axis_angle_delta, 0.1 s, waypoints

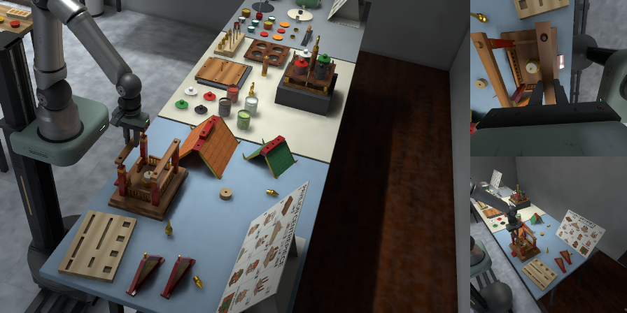R 370 -69 1074, 0 1 -100, -100 -3 0, 21. Base. Camera 990 -1183 2149, -17 73 -66, 95 31 10

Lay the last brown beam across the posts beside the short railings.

position: 0.0 0.0 -1.8; rotation: -0.93 0.36 0.02 0.3; gripper: 0.0
base: 0.0 0.0 0.0
